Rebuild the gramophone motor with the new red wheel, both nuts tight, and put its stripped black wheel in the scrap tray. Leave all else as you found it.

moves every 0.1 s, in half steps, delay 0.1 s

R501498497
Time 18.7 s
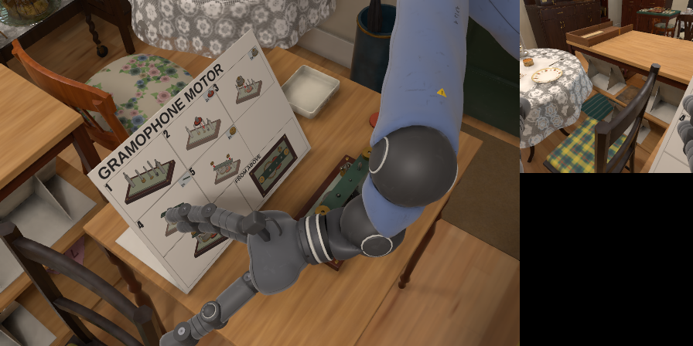C554 R470655321407536494496508600152t500408677i515590678m485590678e569602432

B495500500
B482500500
R503496492 B468500500
B462500501
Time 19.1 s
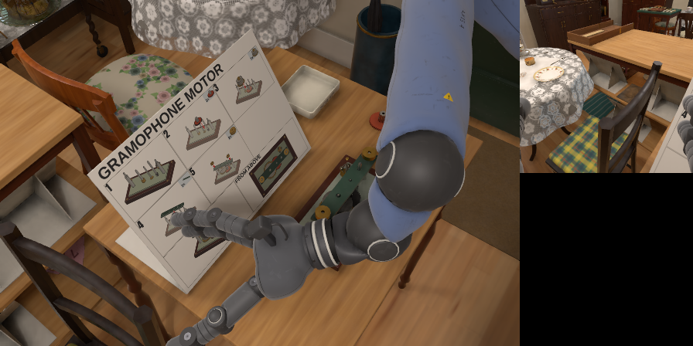C554 R475655316407536494496508600152t500408677i515590678m485590678e574602426

B466500501
B478500500
hold
hold
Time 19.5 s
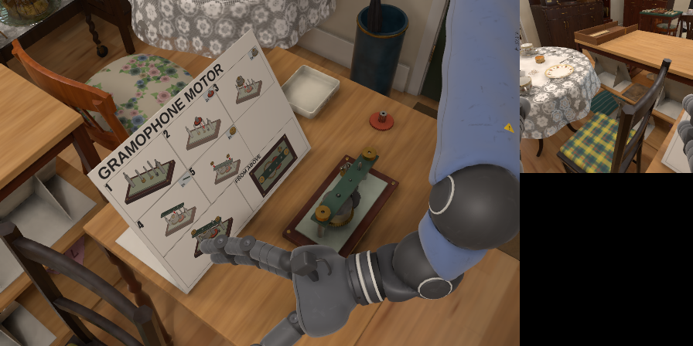C554 R483655308407535494496508600152t500408677i515590678m485590678e581603420

hold
hold
hold
hold
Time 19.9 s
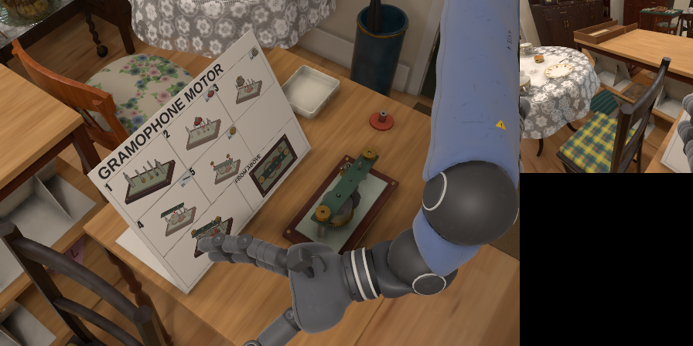C554 R483655308407535494496508600152t500408677i515590678m485590678e581602420

hold
hold
hold
hold
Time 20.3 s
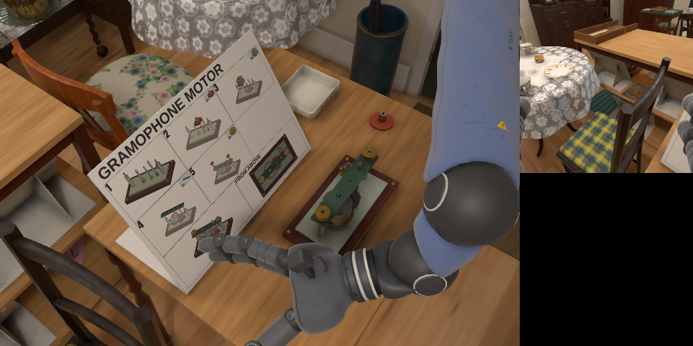C554 R483655309407536494496508600152t500408677i515590678m485590678e581602420

R513498514483508490500t500508500i500492500m500492500
R525498533465516478500t500512500i500488500m500488500
R533498542459520474500t500511500i500489500m500489500
R534500544458524472500t500509499i500490499m500490499
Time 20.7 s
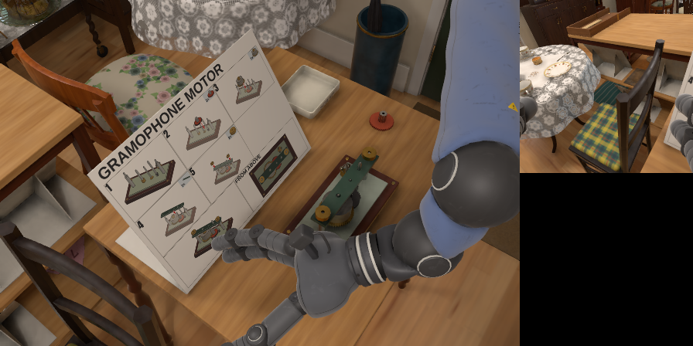C554 R488655315411545494508530595137t500419677i515579679m485579679e588601425

R532500545459528470500t500507499i500489499m500489499e557462526
R532498543459530470500t500506500i500489500m500489500e566444522
R532498543460532472500t500506500i500488500m500488500e561464526
R533500547461532471500t500507500i500488500m500488500e549494527
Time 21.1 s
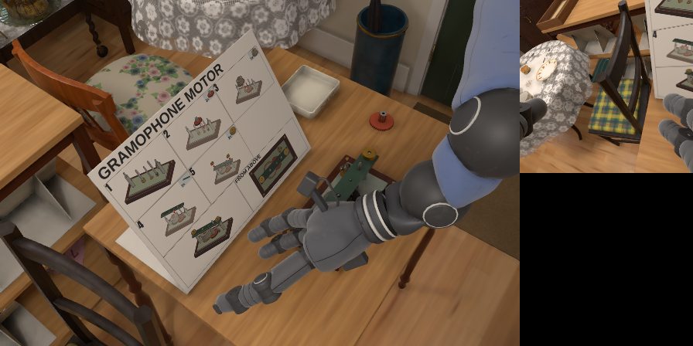C554 R495656326421561495537554576116t500427677i515566678m485566678e600593430

R531500548463534470500t500508500i500488500m500488500e553478521
R531500548465536469500t500508500i500488500m500488500e557460511
R532498545468538470500t500509500i500488500m500488500e549472512
R532500545468540472500t500509500i500488500m500488500e540486513
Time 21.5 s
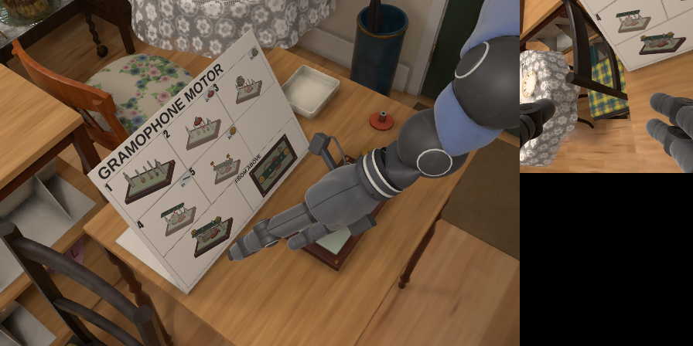C554 R503657337435576495567560544091t500437677i515551678m485551678e612587433

R530500546470542471500t500509500i500488500m500488500e547466504
R530502546472544471500t500510500i500488500m500488500e541466500
R530500546475546472500t500510500i500488500m500488500e540464496
R531502548477546473500t500512500i500488500m500488500e538462492
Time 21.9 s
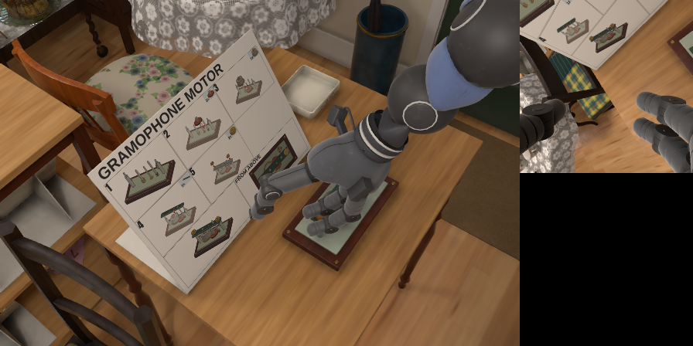C554 R511658348451587496587549504065t500449677i515537678m485537678e621579433

R532500545480546474500t500512500i500489500m500489500e538456486
R532502545482548473500t500512500i500495500m500495500e530460485
R530504546484550472500t500512500i500496500m500496500e519474488
R530510546486550473500t500512500e514470483
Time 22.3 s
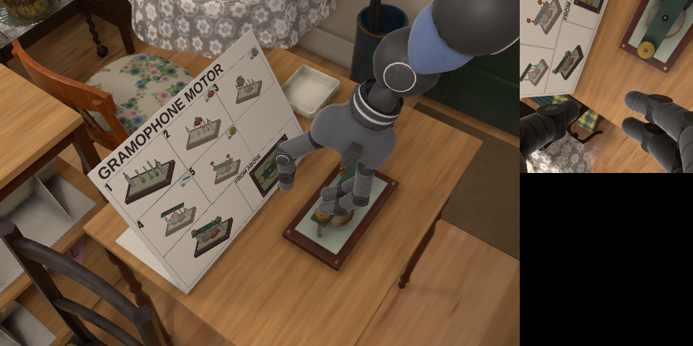C554 R518659358468595497589529464042t500463677i515528678m485528678e628571430

R527522543491550473500t500503499i500495499m500495499e505470481
R522530536493552473500t500511496i500489497m500489497e493466473
R514542529495552474500t500503499i500498499m500498499e475476472
R507548521496552476500t500510498i500495499m500495499e463478466
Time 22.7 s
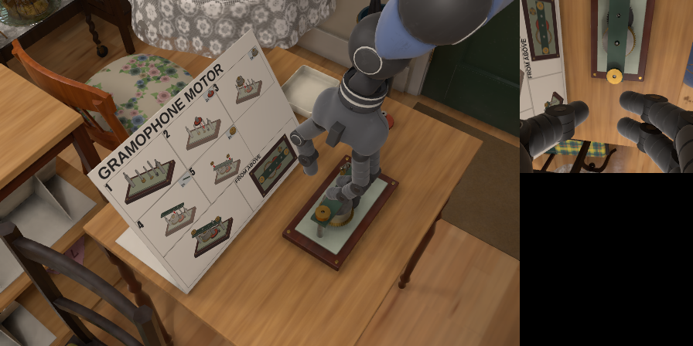C554 R524666367487599499571509430023t500474674i515520676m485520676e627564425

R501558513499546477500t500498502i500506502m500506502e453492472
R496556506501536482500t500498502e449514487
R494552502502518490500
R496540502501506497500
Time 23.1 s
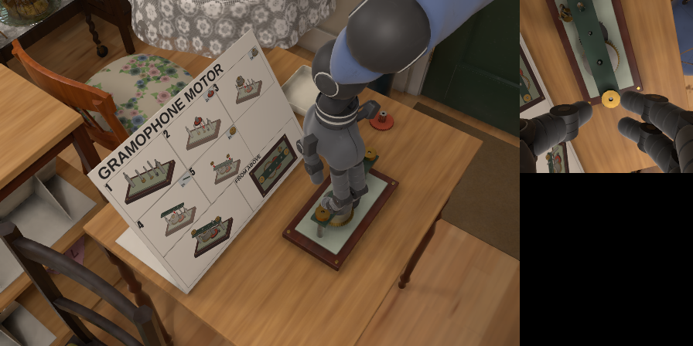C554 R524679370500600500551500414029t500473676i515525678m485525678e617565421

R500520500
hold
R500498496
hold
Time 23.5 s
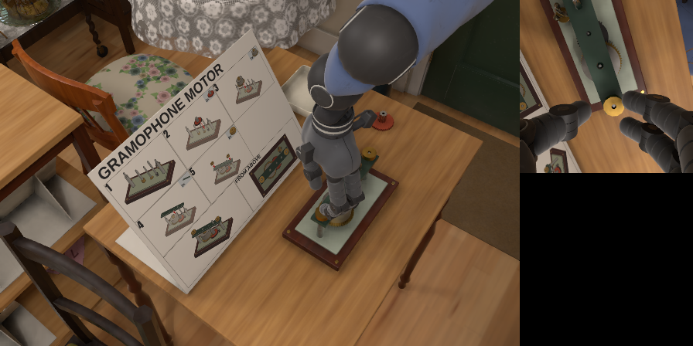C554 R524682370500600500550500413030t500473677i515525678m485525678e616567422

hold
hold
R500496496
hold
hold
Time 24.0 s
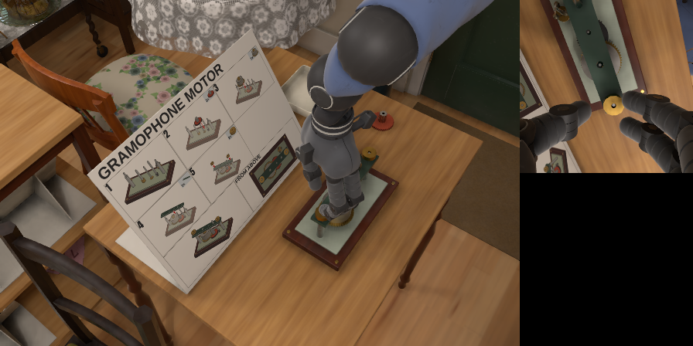C554 R524682370500600500550500413030t500473677i515525678m485525678e616567422

hold
R499518487
R497540482
R496542486
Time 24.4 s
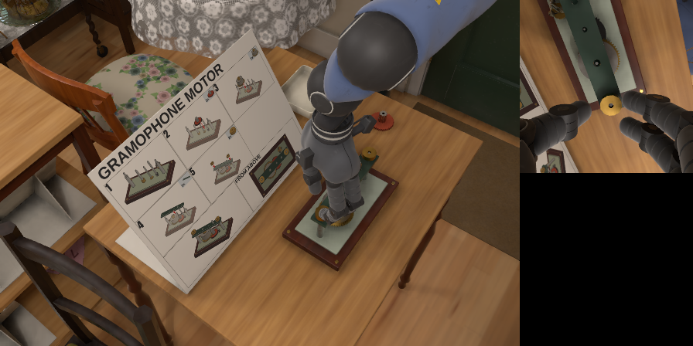C554 R523687368500600500550500413030t500473677i515525678m485525678e613570422

R499530492
R500516496e494508502
hold
hold
